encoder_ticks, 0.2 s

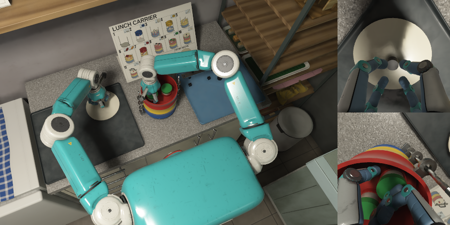R joints 115 28 -102 78 122 -72 62, 477 -24 142, 1 0 -100, 100 4 1, 60, tips 0 -38 123, -17 0 78, 0 36 124, 11 0 103. L joints 99 39 -107 64 -63 70 -51, 581 206 58, 0 -1 -100, 4 -100 1, 31, tips 0 22 123, 23 0 123, 0 -23 123, -22 0 123. Torso joints 468. Base. Camera -93 126 1156, 40 -17 -90, -38 -93 0
3361,2363,884,2940,3435,1227,2748,60,0,-38,123,-17,0,78,0,36,124,11,0,103,3179,2492,826,2775,1336,2841,1463,31,0,22,123,23,0,123,0,-23,123,-22,0,123,468,0,0,2048

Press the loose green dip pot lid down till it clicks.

3352,2357,881,2939,3428,1235,2752,60,0,-38,123,-17,0,79,0,35,124,12,0,102,3157,2479,824,2758,1328,2826,1457,31,0,22,123,23,0,122,0,-22,124,-22,0,123,468,0,0,2048
